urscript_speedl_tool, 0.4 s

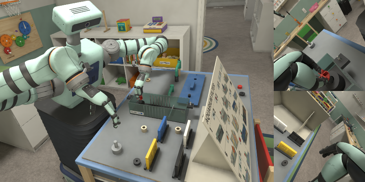R -140 361 452, 0 100 0, 84 0 -55, 81, tips 13 -10 103, 18 89 104, 3 90 105. L -44 516 789, -4 100 0, 39 2 92, 3, tips 13 -30 104, 13 -54 105, 6 -38 53. Base. Camera 1364, -6 52 85, 99 11 0

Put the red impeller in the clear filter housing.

speedl(in_tool([0.000, 0.000, 0.000, 0.00, 0.00, 0.00]), a=5) # right
rq_move(0) # right
set_thumb([0.000, 0.000, 0.000]) # right
set_index([0.000, 0.000, 0.000]) # right
set_middle([0.000, 0.000, 0.000]) # right
speedl(in_tool([-0.001, -0.001, 0.025, 0.00, 0.00, 0.00]), a=5) # left
rq_move(255) # left
set_thumb([0.000, 0.000, 0.000]) # left
set_index([0.000, 0.000, 0.000]) # left
set_middle([0.000, 0.000, 0.000]) # left
set_base([0.000, 0.000, 0.000])
